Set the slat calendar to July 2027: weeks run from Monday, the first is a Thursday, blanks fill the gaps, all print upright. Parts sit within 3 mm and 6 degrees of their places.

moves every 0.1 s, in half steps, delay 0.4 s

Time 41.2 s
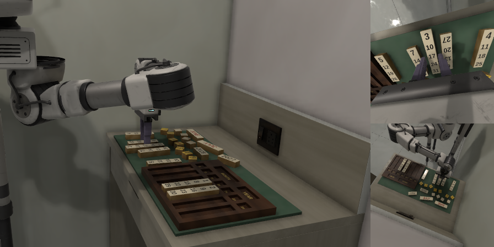C516 R472598533499600500463499593030e493535445

hold
hold
hold
hold
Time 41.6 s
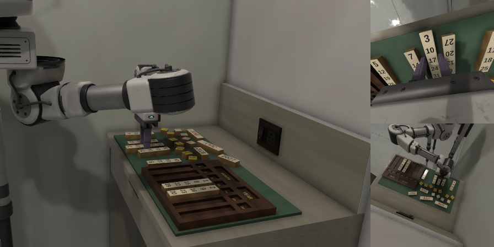C516 R472603532499600500463499593030e494538445

hold
R500494500
R500482500500500500491e496484499
R502470498500502500500
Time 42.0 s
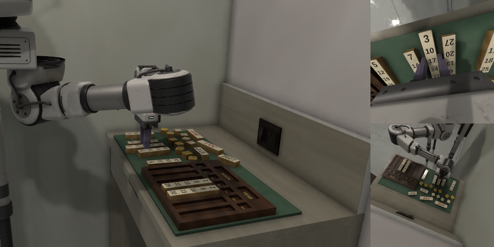C516 R472603532499600500463499593025e494538445

R504460491500510500500
R510460475500524500500
R520464455500544500500
R529472435500562500500e455476424
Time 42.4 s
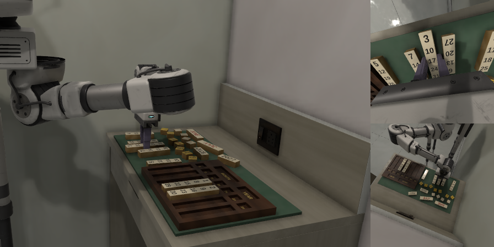C516 R472602532499600500463499593024e494537445

R537480416500580500500e439474406
R542486405500592500500e426478401
R543492401500598500500e418482406
R543496401500598500500e416484416
